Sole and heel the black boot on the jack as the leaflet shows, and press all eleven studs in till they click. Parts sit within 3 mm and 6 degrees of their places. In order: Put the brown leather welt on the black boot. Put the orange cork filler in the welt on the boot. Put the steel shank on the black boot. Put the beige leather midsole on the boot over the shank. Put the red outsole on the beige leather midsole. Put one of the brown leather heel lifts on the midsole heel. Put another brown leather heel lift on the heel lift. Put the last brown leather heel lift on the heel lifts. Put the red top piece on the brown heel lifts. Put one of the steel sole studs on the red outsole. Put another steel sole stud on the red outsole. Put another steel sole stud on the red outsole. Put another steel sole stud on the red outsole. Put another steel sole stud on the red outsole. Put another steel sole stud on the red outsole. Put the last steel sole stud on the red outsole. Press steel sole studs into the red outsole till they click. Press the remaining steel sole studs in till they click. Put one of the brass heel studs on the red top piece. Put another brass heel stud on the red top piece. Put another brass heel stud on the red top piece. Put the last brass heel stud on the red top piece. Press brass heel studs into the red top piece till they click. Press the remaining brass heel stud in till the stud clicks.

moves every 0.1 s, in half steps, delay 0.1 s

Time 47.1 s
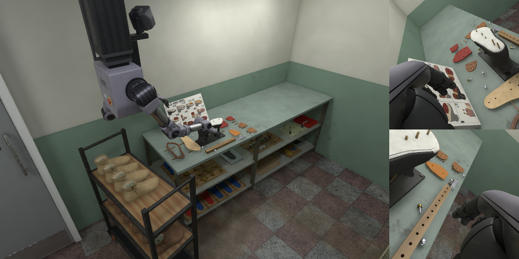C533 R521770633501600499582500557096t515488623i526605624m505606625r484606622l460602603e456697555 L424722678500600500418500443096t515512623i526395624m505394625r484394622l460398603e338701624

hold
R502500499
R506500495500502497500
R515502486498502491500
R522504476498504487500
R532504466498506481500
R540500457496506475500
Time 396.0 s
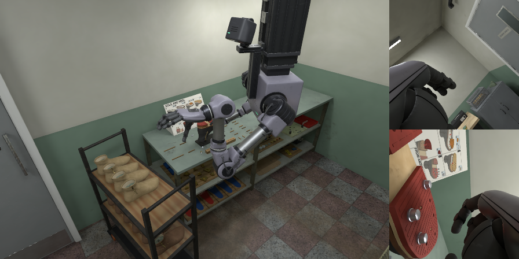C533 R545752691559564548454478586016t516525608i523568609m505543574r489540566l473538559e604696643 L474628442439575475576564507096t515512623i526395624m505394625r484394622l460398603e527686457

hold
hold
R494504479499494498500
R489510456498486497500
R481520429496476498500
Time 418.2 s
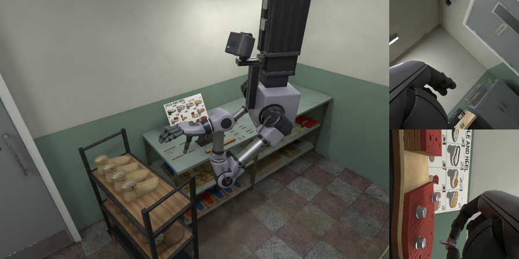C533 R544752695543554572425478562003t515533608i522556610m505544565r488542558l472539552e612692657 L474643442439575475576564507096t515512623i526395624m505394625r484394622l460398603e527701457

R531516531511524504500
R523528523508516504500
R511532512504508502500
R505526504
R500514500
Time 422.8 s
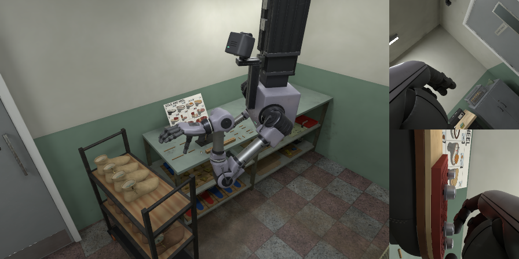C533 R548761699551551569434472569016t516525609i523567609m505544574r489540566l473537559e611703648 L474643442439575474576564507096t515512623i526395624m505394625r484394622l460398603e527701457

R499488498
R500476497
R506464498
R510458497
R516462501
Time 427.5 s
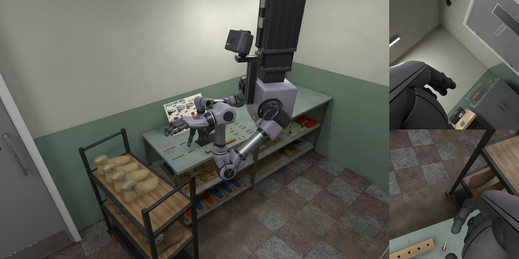C533 R511747643523589540479545413016t516525609i523567609m505544574r489540566l473537559e577705674 L479643458440575472576564510096t515512623i526395624m505394625r484394622l460398603e532701475

B491440516
B490435517
B489431518
B490429519
B490427519
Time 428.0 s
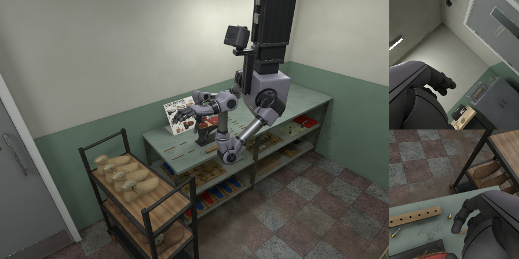C533 R507747671520589541484545412016t516525609i523567609m505544574r489540566l473537559e570705706 L486643485442575469575564515096t515512623i526395624m505394625r484394622l460398603e537701505

B489426520
B489426519
B489425520
B489427519
B489431519
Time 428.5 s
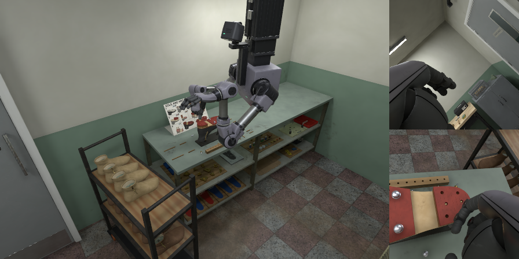C533 R499747704517589543490545411016t516525609i523567609m505544574r489540566l473537559e560705743 L491643516444575465574564520096t515512623i526395624m505394625r484394622l460398603e542701540

B490433518
B491437516
B491441515
B492447514
B493454513
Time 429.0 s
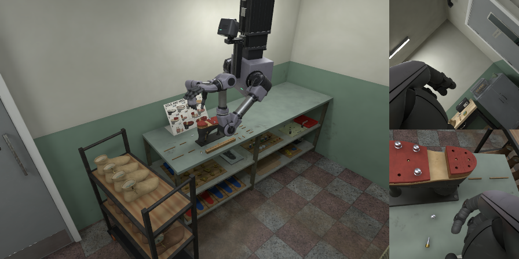C533 R492747728515589544495545411016t516525609i523567609m505544574r489540566l473537559e552705768 L494643540446575462573564524096t515512623i526395624m505394625r484394622l460398603e543701564

B494461511
B495467509
B496475506
B497483504
R500500497 B498492502
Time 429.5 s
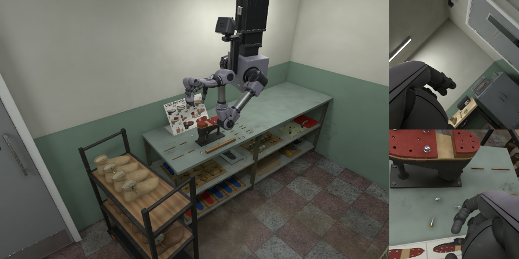C533 R487747743514589544498545411016t516525609i523567609m505544574r489540566l473537559e544705787 L495643555448575460572564527096t515512623i526395624m505394625r484394622l460398603e543701583

hold
hold
hold
hold
R506516491495494504500
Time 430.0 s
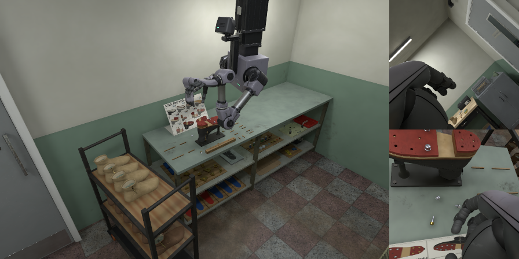C533 R487747743514589544498545411016t516525609i523567609m505544574r489540566l473537559e544705787 L496643555448575460572564527096t515512623i526395624m505394625r484394622l460398603e544701583

R511536479488488507500
R519558465483482511500
R523572457478478514500
R530588447473474518500
R532596443470470520500
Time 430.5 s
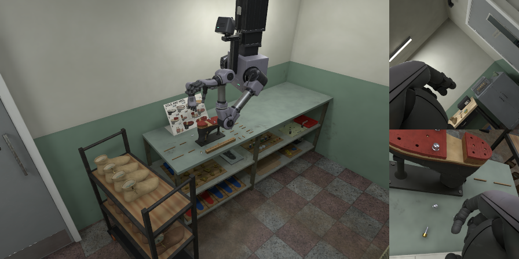C533 R490760734501595532508532406016t516525609i523567609m505544574r489540566l473537559e553713781 L496643555448575460572564527096t515512623i526395624m505394625r484394622l460398603e544701583

R532600443469468521500
R530600444469468521500
R530602444469470521500
R529594445470472520500
R525580453475474517500
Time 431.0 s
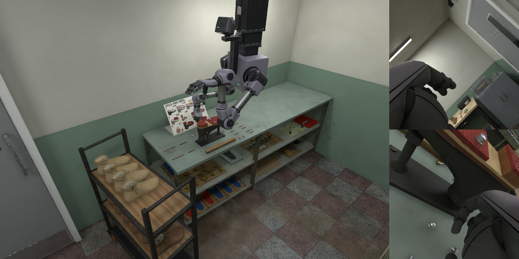C533 R497786719478598503530509405016t516525609i523567609m505544574r489540566l473537559e571723765 L496643555448575460572564527096t515512623i526395624m505394625r484394622l460398603e544701584

R519562465481480515500
R512544476487486510500
R508528484492492506500
R501512492495496504500
R500504497
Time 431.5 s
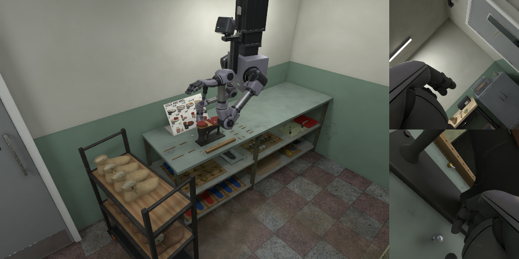C533 R501799711470594487543501410016t516525609i523567609m505544574r489540566l473537559e575726757 L496643555448575460572564527096t515512623i526395624m505394625r484394622l460398603e544701584

hold
hold
R502504499492500506500
R505508496484500512500
R510512493476502518500
R509514488473502523500
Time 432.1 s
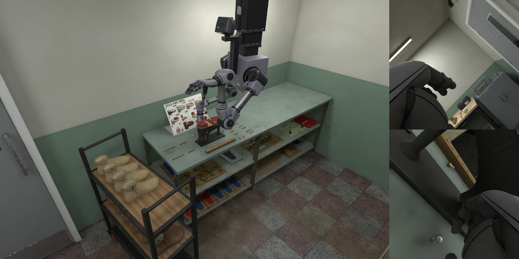C533 R501800710466592481543497410016t516525609i523567609m505544574r489540566l473537559e576725759 L496643555448575460572564527096t515512623i526395624m505394625r484394622l460398603e544701583

R509516488473502523500
R506516491476502521500
R502522493482502516500
R499528496487502510500
R498524494
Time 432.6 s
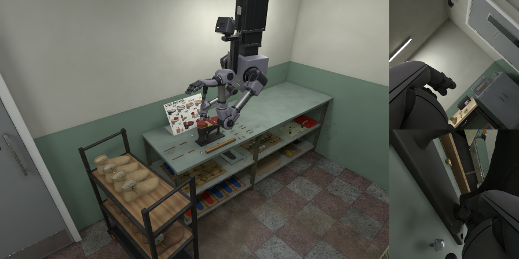C533 R502803707450579464543486411016t516525609i523567609m505544574r489540566l473537559e578722763 L496643555448575460572564527096t515512623i526395624m505394625r484394622l460398603e544701583

R498516497498500501500
hold
hold
hold
R500502500
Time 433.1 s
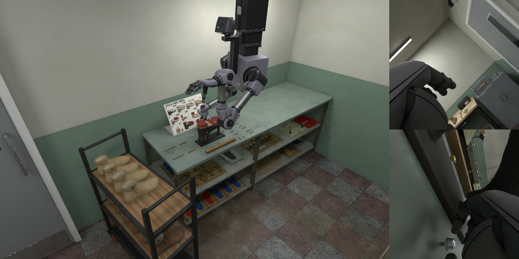C533 R501807706448577462543485411016t516525609i523567609m505544574r489540566l473537559e576724761 L496643555448575460572564527096t515512623i526395624m505394625r484394622l460398603e544701583

R500506500
R500506500
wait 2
Rt500502500i500499501
Rt500505500i500496501
Ri500495500
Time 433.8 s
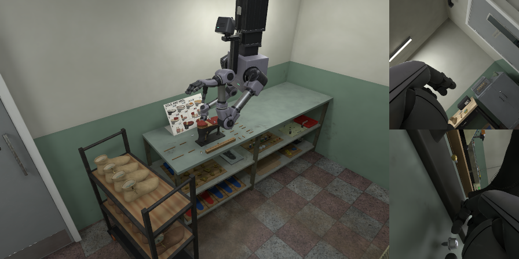C533 R501808706448577462543485411015t516525609i523567609m505544574r489540566l473537559e576724761 L496643555448575460572564527096t515512623i526395624m505394625r484394622l460398603e544701583

Ri500495500
Rt500502500i500495500
Ri500495500
Rt500502500i500495500
Rt500503500i500495500
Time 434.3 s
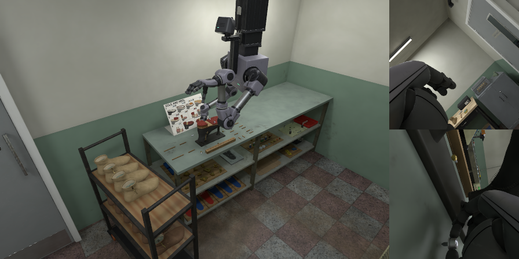C533 R501808706448577462543485411006t516531609i522560610m505544574r489540566l473537559e576724761 L496643555448575460572564527096t515512623i526395624m505394625r484394622l460398603e544701583

Rt500501500i500499500
Rt500501498i500498498
Rt501503498i500496497m500500497r500500497l500500498
hold
Rt500505499m500500497r500500497l500500497
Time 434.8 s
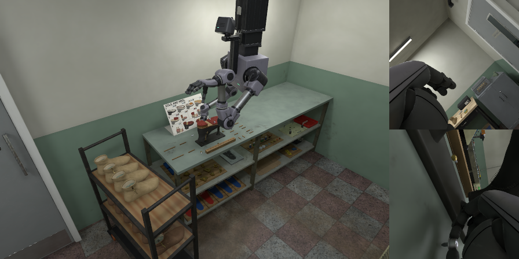C533 R501808706448577462543485411004t516531608i522557609m505544574r489540565l473537559e576724761 L496643555448575460572564527096t515512623i526395624m505394625r484394622l460398603e544701583

Ri500496499m500500497r500500497
Rm500500497l500500498
Rm500500497r500500497l500500498
Rm500500497r500501497l500500498
R500498500
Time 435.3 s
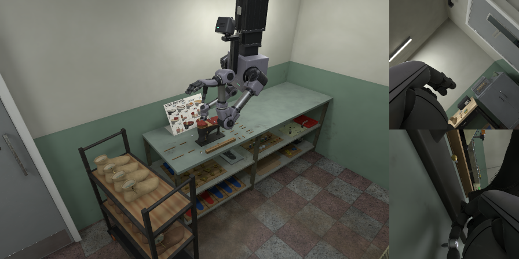C533 R501808706448577462543485411003t515532608i522556610m505544568r489540560l473537555e576724761 L496643555448575460572564527096t515512623i526395624m505394625r484394622l460398603e544701583

R503488500m500500497l500501498
R502474503500502500500t502504498r500501499
R496458508502506499500
R487448512502512496500
R473446518505522494500l500501499
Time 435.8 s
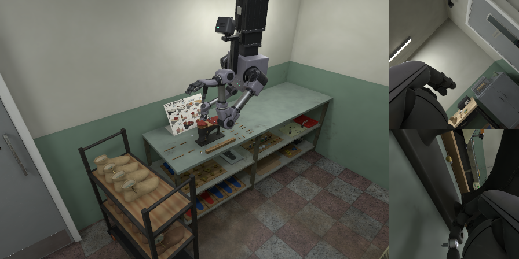C533 R501803707448577463541485410003t515532608i522556610m505544565r488542558l473538553e578722764 L496643555448575460572564527096t515512623i526395624m505394625r484394622l460398603e544701583

R464448522507530492500
R457450523507532492500
R455448524508534491500
R453448524508536491500
R455452524508536491500
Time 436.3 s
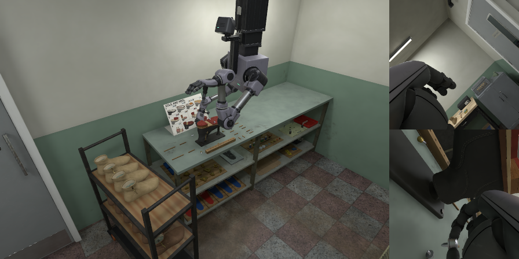C533 R491788714447583483514489402003t516532608i522556610m505544565r488542557l472539552e581718770 L496643555448575460572564527096t515512623i526395624m505394625r484394622l460398603e544701583

R457452523508536491500
R455452524508536491500
R457452523508536491500
R455452524510538490500
R454452522510536490500
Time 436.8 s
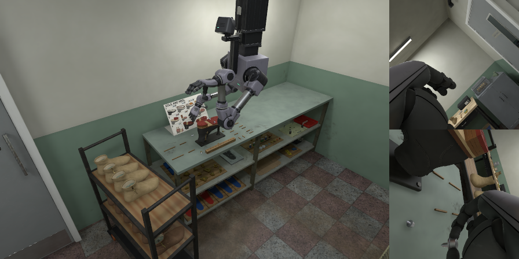C533 R481777720452588502485495401003t516532608i522556610m505544565r488542557l472539552e580719769 L496643555448575460572564527096t515512623i526395624m505394625r484394622l460398603e544701583

R454452522510536490500
R454454525510536490500
R454452525510536490500
R453452524510536490500
R453450524510536490500
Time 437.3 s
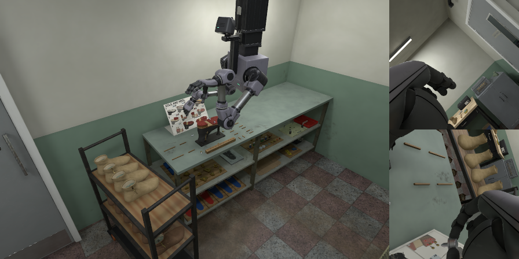C533 R469763727466591524452506412003t516532608i522556610m505544565r488542557l472539552e569723764 L496643555448575460572564527096t515512623i526395624m505394625r484394622l460398603e544701583

R453452524508536491500
R452452526508534491500
R455454524508532491500
R462460519508526491500
R469468516507522492500
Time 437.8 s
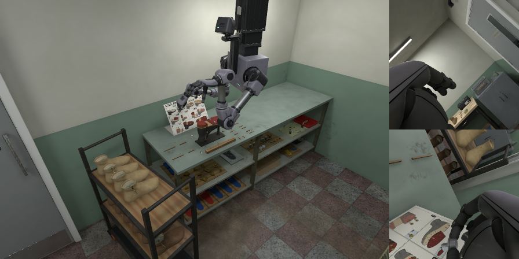C533 R459752734481591537431515429003t516532608i522556610m505544565r488542557l472539552e556726760 L496643555448575460572564527096t515512623i526395624m505394625r484394622l460398603e544701584

R475476514505516494500
R486486508503510498500
Rt501504499i500495497
hold
hold
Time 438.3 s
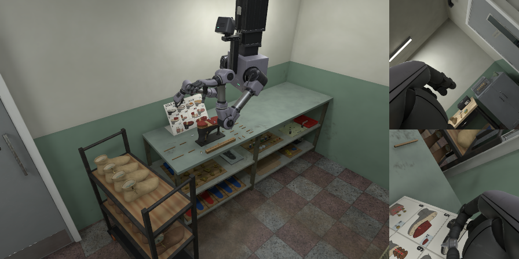C533 R454747737490590542423520439003t516532608i522556610m505544565r488542557l472539552e547726756 L496643555448575460572564527096t515512623i526395624m505394625r484394622l460398603e544701584

B500501500
B498505498
B494514494
B490525489
B486535485
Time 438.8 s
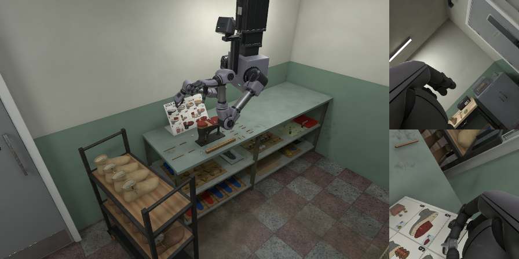C533 R457747735490590542423520440003t516532608i522556609m505544565r488542557l472539552e552726752 L497643554447575460572564526096t515512623i526395624m505394625r484394622l460398603e546701580

B483544481
B480552478
B478558475
B476563473
B475565472
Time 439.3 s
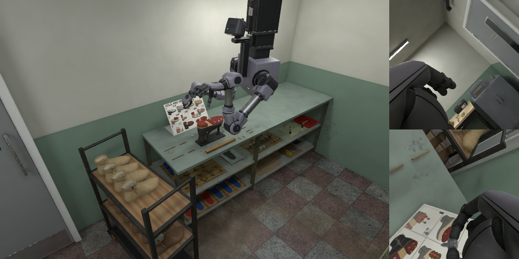C533 R476747726493590543419520445003t516532608i522556609m505544565r488542557l472539552e570726738 L504643542445575464574564521096t515512623i526395624m505394625r484394622l460398603e554701566

R500500500 B475566472
B475566471
B476564472
B478559475
B480553477
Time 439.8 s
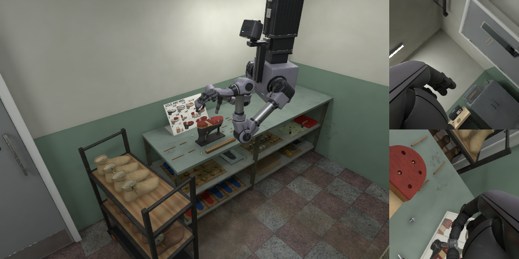C533 R504747708497590543414520453003t516532608i522556609m505544565r488542557l472539552e599726711 L513643523442575470576564513096t515512623i526395624m505394625r484394622l460398603e565701542

B482545480
B485538483
B489528488
B493518493
hold
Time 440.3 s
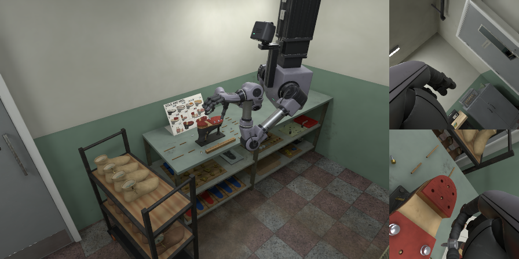C533 R522747695500590543411520459003t516532608i522556609m505544565r488542557l472539552e617726692 L518643510440575474576564508096t515512623i526395624m505394625r484394622l460398603e571701525

hold
hold
hold
hold
hold
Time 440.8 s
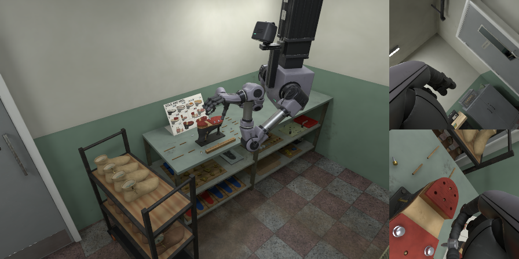C533 R523747695500590543411520460003t516532608i522556609m505544565r488542557l472539552e618726690 L519643509440575474576564508096t515512623i526395624m505394625r484394622l460398603e572701524

hold
R501502502500504503500
R504502505501508504500
R507506510500512507500
R507506512500518510500
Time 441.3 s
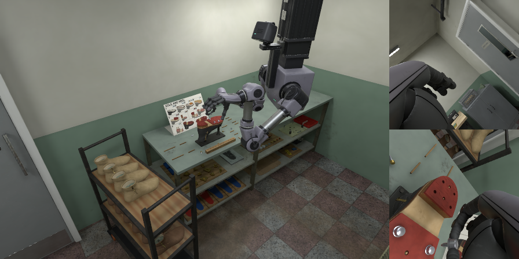C533 R523747695500590544409518463003t516532608i522556609m505544565r488542557l472539552e619726690 L519643509439575474576564508096t515512623i526395624m505394625r484394622l460398603e572701524

R509508518501524514500
R512510519501528517500
R513512520502530519500
R514514522503530520500
R511514522503532520500
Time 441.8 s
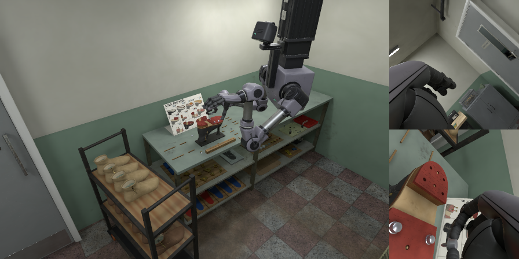C533 R526750700497590544401503488003t516532609i522556609m505544565r488542557l472539552e629727688 L519643509439575474576564508096t515512623i526395624m505394625r484394622l460398603e572701524

R511512522502530519500
R510510520502530519500
R512514519502526516500
R510526513501520512500
R506536511502514509500
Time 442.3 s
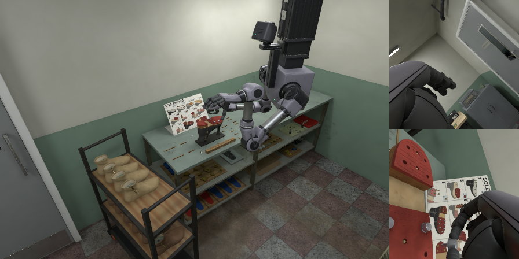C533 R529754705495589546401488512003t516532609i522556609m505544565r488542557l472539552e635727685 L519643508439575474576564508096t515512623i526395624m505394625r484394622l460398603e572701524

R502534506501508504500
R501524502
hold
R500504500
R500500500
